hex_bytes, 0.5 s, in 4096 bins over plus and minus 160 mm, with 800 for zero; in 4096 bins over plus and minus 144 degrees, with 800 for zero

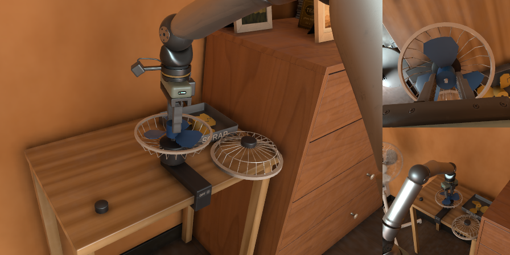R -20 389 704, 0 100 0, -30 0 95, 36. Camera 521, 3 49 87, 100 -6 0

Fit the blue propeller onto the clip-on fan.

7FF80085E800800800C33
